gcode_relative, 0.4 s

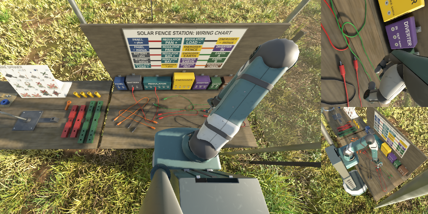R 375 -249 113, -22 -45 -87, 94 13 -31, 16, tips 17 25 106, 17 68 107, 6 44 74. Base. Head 0 64. Camera 2 173 899, 44 0 -90, 0 -100 0

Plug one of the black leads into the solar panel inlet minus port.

G91 G1 X-98.2 Y-28.7 Z-14.9 A0.7 B-2.4 C-17.9 S15.5
